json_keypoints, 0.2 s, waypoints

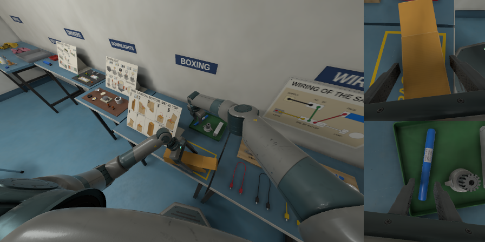R 758 29 40, 19 -15 -97, -60 -80 1, 41. L 431 15 43, -6 -64 -77, -100 8 0, 108. Base. Camera 132 18 755, 64 14 -76, 21 -98 0
{"right": {"points": [735.7, 47.0, 156.2, 776.3, 53.6, 39.4, 739.6, 4.8, 39.8]}, "left": {"points": [437.6, 91.1, 135.2, 367.1, 20.0, 43.1, 494.7, 9.3, 42.6]}, "base": [0.0, 0.0, 0.000]}

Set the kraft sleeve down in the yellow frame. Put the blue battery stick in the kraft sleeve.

{"right": {"points": [736.8, 47.0, 140.3, 778.1, 53.6, 23.8, 741.5, 4.8, 24.0]}, "left": {"points": [436.4, 77.9, 119.3, 366.4, 6.9, 26.8, 494.1, -3.5, 26.9]}, "base": [-0.1, -0.1, 0.000]}
